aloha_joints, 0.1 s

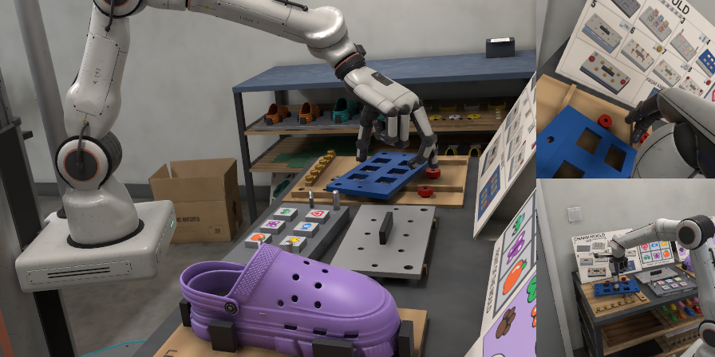R joints 0 16 98 -44 47 43, 704 -60 863, -1 1 -100, 81 -59 -2, 115, tips 22 -10 176, 30 144 178, 7 110 174, -14 57 93, -30 55 85. Torso joints 333. Base. Camera 481 -1199 1224, -3 95 -31, 99 0 -11
[0.003, 0.274, 1.705, -0.772, 0.825, 0.757, 0.84, 0.022, -0.010, 0.176, 0.030, 0.144, 0.178, 0.007, 0.110, 0.174, -0.014, 0.057, 0.093, -0.030, 0.055, 0.085, 0.333, 0.000, 0.000, 0.000]

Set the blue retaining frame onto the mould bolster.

[0.003, 0.274, 1.705, -0.773, 0.825, 0.757, 1.00, 0.021, -0.016, 0.175, 0.034, 0.149, 0.177, 0.009, 0.143, 0.177, -0.014, 0.057, 0.093, -0.030, 0.055, 0.085, 0.333, 0.000, 0.000, 0.000]
